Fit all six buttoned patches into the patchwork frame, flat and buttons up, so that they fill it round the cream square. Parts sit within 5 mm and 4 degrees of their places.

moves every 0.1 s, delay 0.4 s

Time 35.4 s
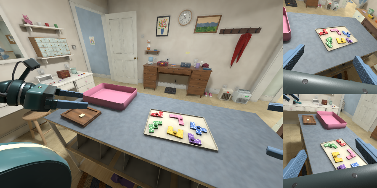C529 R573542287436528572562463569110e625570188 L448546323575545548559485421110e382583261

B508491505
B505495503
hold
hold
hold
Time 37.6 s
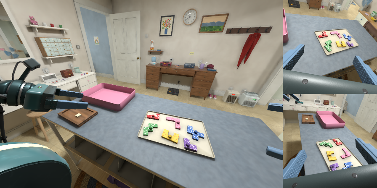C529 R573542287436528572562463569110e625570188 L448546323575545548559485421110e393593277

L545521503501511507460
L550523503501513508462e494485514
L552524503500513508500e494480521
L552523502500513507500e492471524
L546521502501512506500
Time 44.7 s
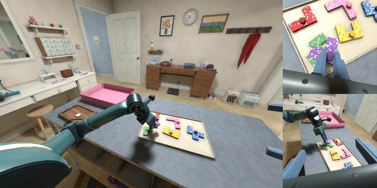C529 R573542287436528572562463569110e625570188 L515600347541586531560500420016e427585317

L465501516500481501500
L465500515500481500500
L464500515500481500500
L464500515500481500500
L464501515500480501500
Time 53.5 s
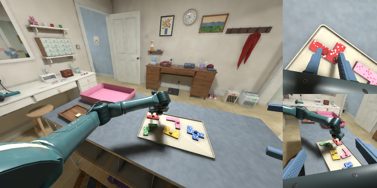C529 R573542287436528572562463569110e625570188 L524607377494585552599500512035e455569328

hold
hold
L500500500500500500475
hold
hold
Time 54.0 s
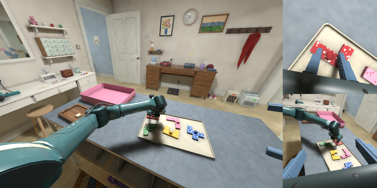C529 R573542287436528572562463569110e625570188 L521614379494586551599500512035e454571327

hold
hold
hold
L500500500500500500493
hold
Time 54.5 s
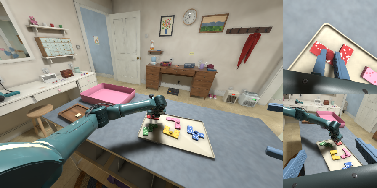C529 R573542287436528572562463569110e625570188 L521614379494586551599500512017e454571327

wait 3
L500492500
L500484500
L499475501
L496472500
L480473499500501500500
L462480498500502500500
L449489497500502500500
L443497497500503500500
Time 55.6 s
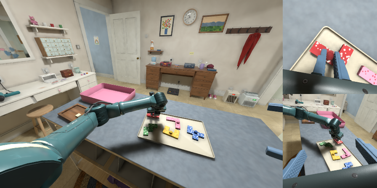C529 R573542287436528572562463569110e625570188 L521609380494586551599500512016e454569328

L443501496
L442501496499502500500
L442501496499503500500
L443501497500503501500
L443501497500503501500
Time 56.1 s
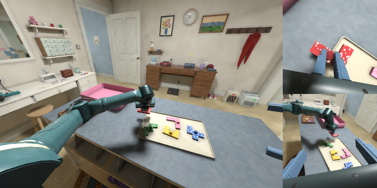C529 R573542287436527572562463569110e625570188 L502599378496586552600499508016e433566328

L443501496
L443501496500502500500
L442501496500503500500
L443501497500503500500
L443500497499503500500
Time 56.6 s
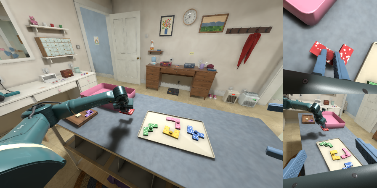C529 R573542287436527572562463569110e625570188 L471600377498586552600500503016e405562316

L443501497499503500500
L442501497500502500500
L442501496500502500500
L442500496500502500500e488478469
L443500497500503500500e491483472
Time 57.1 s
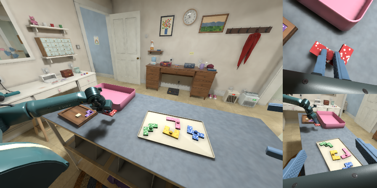C529 R573542287436527572562463569110e625570188 L441601375501586551600500498016e385550297

L442501497e493487475
L446504497500502501500
L453506497501502501500
L469510498
L483511499500501500500
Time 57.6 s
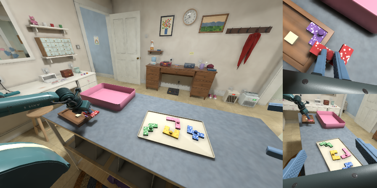C529 R573542287436528572562463569110e625570188 L411601374504586551600500493016e377538280

L494508500
L498503500
hold
hold
L499501501
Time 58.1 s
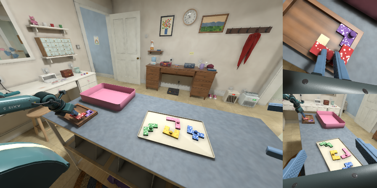C529 R573542287436528572562463569110e625570188 L390605372505586551600500490016e375535274

L498503502500501500500
L499507501
L500509500
hold
L500502500
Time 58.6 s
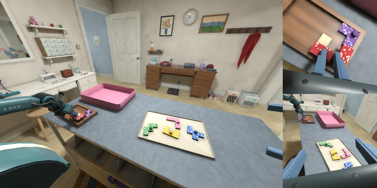C529 R573542287436528572562463569110e625570188 L390606373505586551599500490016e375535274

hold
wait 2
L501501501500501501500
L501502501
L500504500
L499504500
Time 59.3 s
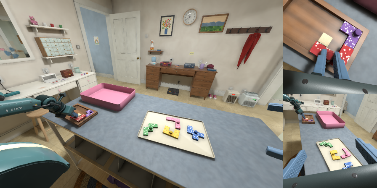C529 R573542287436528572562463569110e625570188 L389608373506586551599500489016e376536275

L500504500
hold
hold
L500500500
hold
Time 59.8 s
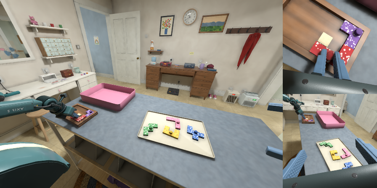C529 R573542287436528572562463569110e625570188 L390610373505586551599501488016e376536276

hold
L501503499
L502505498
hold
L501502500500500499510
hold
L500500500
hold
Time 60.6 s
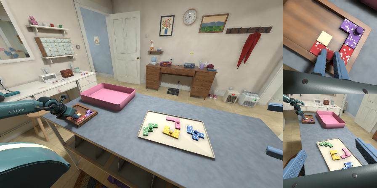C529 R573542287436528572562463569110e625570188 L390612373505586551599501488016e376536276

hold
hold
L500493500
L502485500
L514479497500503500500
L528479495500507500509
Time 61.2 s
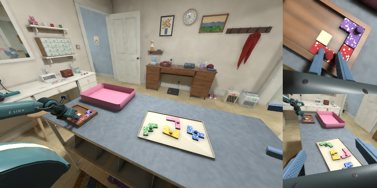C529 R573542287436528572562463569110e625570188 L390612373506586551599500488026e376536276

L543485492500510500500
L552493489500512500500
L556498488500513500500
L557500488500513499500
L558500488500513499500
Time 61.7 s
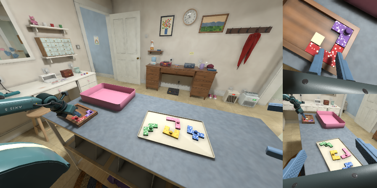C529 R573542287436528572562463569110e625570188 L396604372508586551599500484031e375534274

L558500488500513500500
L557500487499513500500
L557500488499513499500
L557500488500513499500
L557500487500513499500
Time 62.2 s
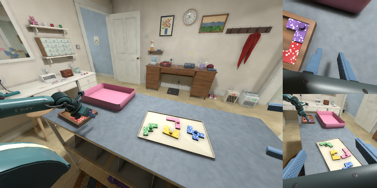C529 R573542287436528572562463569110e625570188 L424603366519585548593500462035e376536277

L556500487500513500500
L556500488500513500500
L556500488500514500500e521523532
L555500487500513499500e525519532
L556499487500513499500e530519533
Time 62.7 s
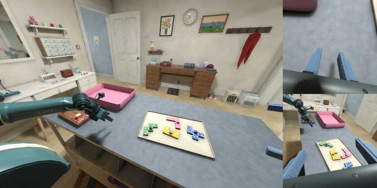C529 R573542287436528572562463569110e625570188 L454603359530586542581500442035e380545289

L556500487500513500500
L555500488500513500500
L556500487500513500500
L555500487500513500500
L556500487500513499500
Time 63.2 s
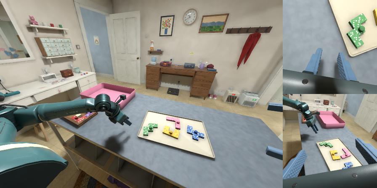C529 R573542287436528572562463569110e625570188 L484603352539586534565500424035e393556306

L555500488500512499500
L555500487500513500500
L550502488501512500500
L543504489501510499500e538503510
L531506493500507499500
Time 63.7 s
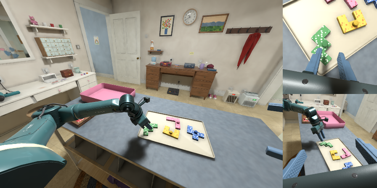C529 R573542287436528572562463569110e625570188 L513603345546586523545500411035e415566321

L519507496500504500500
L508505498500502500500
L502502499
hold
hold
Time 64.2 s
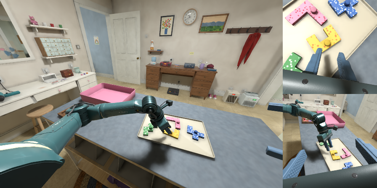C529 R573542287436528572562463569110e625570188 L538604339550586514527500404035e436569327

L502505506
L504509511
L507515512
L509517510
L509516507
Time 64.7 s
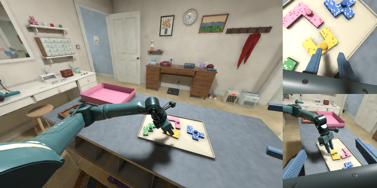C529 R573542287436528572562463569110e625570188 L540606339550586513525500403035e438570327

L507512504
L504508502
hold
hold
L500499500500500499475
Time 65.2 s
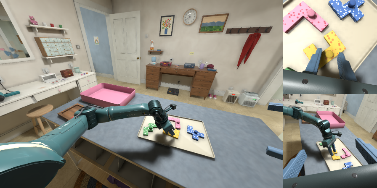C529 R573542287436528572562463569110e625570188 L544613344550586513525500403035e442573327

hold
L500500500500500500500
hold
hold
hold
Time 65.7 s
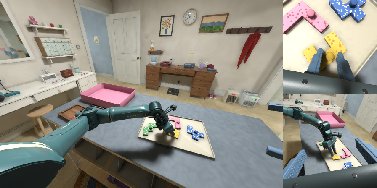C529 R573542287436528572562463569110e625570188 L545614344550585513525500403027e443574326

hold
L500500500500500500490
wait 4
L500493500
L500484500
L500475501
L496472501500499500500
L481474505500495500500
L464480510500490500500
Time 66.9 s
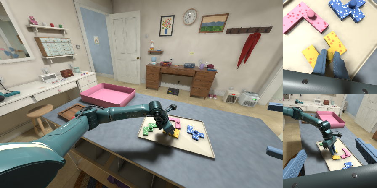C529 R573542287436528572562463569110e625570188 L545613344550585513525500403016e443573326

L451487514500486500500
L446495515499485501500
L445500516499485501500
L444501515500485500500
L443501515500484500500
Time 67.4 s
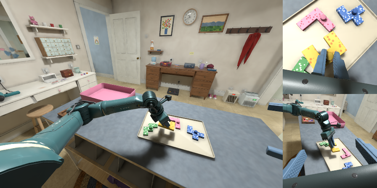C529 R573542287436528572562463569110e625570188 L534600347549585518535500406016e437568328

L444501515500484501500
L444500515500484501500
L444501515499484500500e462482475
L443500515499484500500
L443500515500484500500
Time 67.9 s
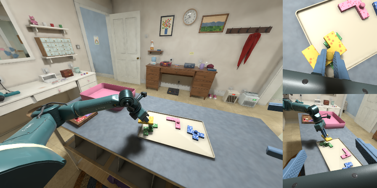C529 R573542287436527572562463569110e625570188 L505600355542585531560500420016e412564320

L443501515500484501500
L443501515500484501500
L442500515500484500500
L442501515500485500500
L443501514500485501500
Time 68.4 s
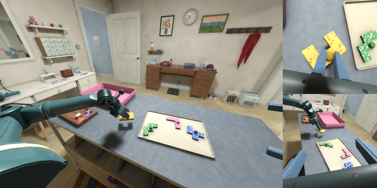C529 R573542287436528572562463569110e625570188 L475600363531585541580500440016e393556307

L443501514500484501500
L443500514500484501500
L443500514500484501500
L442500515500484500500
L443501514500484500500
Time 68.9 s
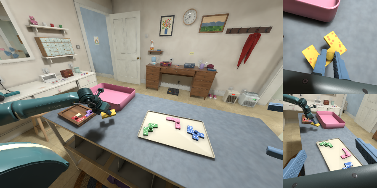C529 R573542287436528572562463569110e625570188 L445600371518586548594500465016e382547293

L443501513500484501500
L442500513500484501500
L442500514501484501500
L443501514501485501500
L447503512500486501500
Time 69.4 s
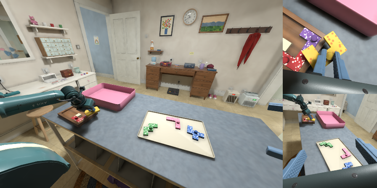C529 R573542287436528572562463569110e625570188 L415600379503586551600500494016e379542285

L454505510500487500500
L470509507500491500500
L484511504500495501500
L494508501
hold
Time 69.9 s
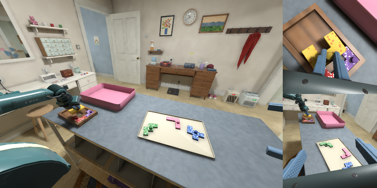C529 R573542287436528572562463569110e625570188 L385601386489586550598500521016e378541285

hold
hold
L501501500500500499500
L502503499
L501508499500499499500
L501511499
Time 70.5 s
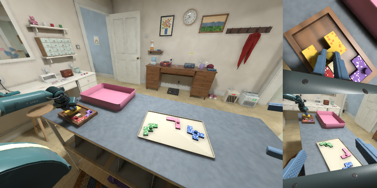C529 R573542287436528572562463569110e625570188 L379605387485586549596501528016e379543287

L500511500
L500509500
L501508499
L501507498
L501505498
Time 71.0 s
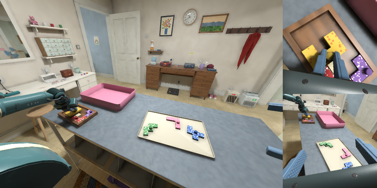C529 R573542287436528572562463569110e625570188 L380607387486586549596499529016e379543287

L500503499500500500510
hold
hold
hold
hold
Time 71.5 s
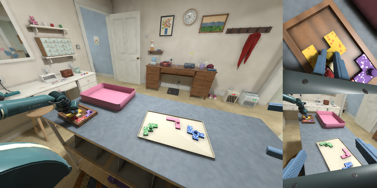C529 R573542287436528572562463569110e625570188 L380611386486586550596500529016e379544287

hold
L500492500
L503484500500501500500
L516478499501503500500
L531479497500505500509
L545486496500507500500
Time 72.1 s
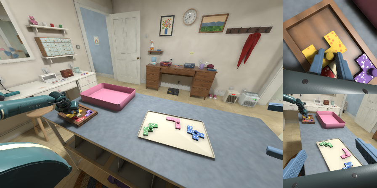C529 R573542287436528572562463569110e625570188 L380612386486586549596500529026e379544288

L555494494500509500500
L559499494500510500500
L559500494500510499500
L560500494500511499500
L559500493501510500500
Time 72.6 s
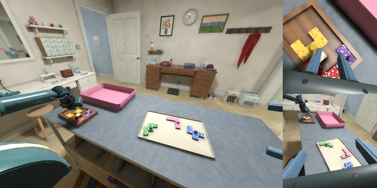C529 R573542287436528572562463569110e625570188 L394603385490585551598500520035e379542286

L559500493501510500500
L559500494500510499500e511513521
L558500494500510499500
L559500494501510500500
L559501492500511500500
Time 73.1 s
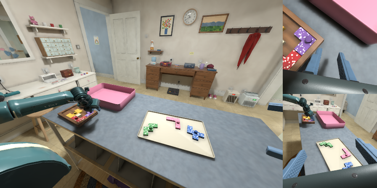C529 R573542287436528572562463569110e625570188 L425602381499585553600500502035e381546291

L559500493500511500500
L558500493500510500500
L559501493501510499500
L558500494501510499500e531513525
L558500493500510500500e534511525
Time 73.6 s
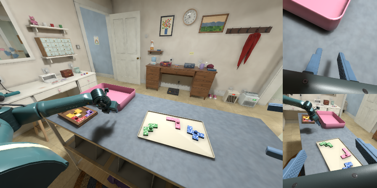C529 R573542287436528572562463569110e625570188 L456603377509585552599500483035e390555303

L559499494501510500500
L558500493501510500500
L559501492501510499500
L559500493500510499500
L558500493500510499500
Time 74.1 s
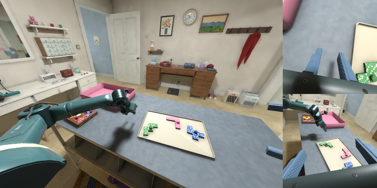C529 R573542287436528572562463569110e625570188 L487602374518584551594500466035e406562316

L558500493501510500500
L558500493501510500500
L559500493501510499500e546499508
L558500493501510499500
L557500492501510499500
